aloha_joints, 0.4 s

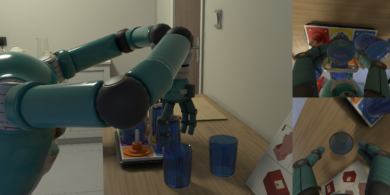R joints 113 75 -54 110 104 -105 18, 479 -213 138, -1 1 -100, 70 71 0, 87, tips 0 -53 146, 12 51 147, -12 51 147. L joints 133 53 -75 100 -72 95 -12, 487 50 140, 0 -1 -100, 2 -100 1, 62, tips 0 40 145, 12 -40 146, -12 -39 147. Torso joints 317. Base. Camera 296 -1071 436, 12 97 -22, 99 -12 -1
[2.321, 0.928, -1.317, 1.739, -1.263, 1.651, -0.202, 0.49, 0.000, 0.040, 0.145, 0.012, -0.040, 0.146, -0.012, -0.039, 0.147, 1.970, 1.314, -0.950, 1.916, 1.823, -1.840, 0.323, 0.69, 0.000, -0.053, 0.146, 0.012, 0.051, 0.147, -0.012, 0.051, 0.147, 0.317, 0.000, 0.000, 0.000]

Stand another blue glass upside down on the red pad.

[2.314, 0.926, -1.319, 1.746, -1.270, 1.644, -0.198, 0.38, 0.000, 0.014, 0.139, 0.012, -0.019, 0.143, -0.012, -0.018, 0.143, 1.941, 1.319, -0.955, 1.930, 1.803, -1.816, 0.317, 0.69, 0.000, -0.054, 0.146, 0.012, 0.052, 0.147, -0.012, 0.052, 0.147, 0.317, 0.000, 0.000, 0.000]
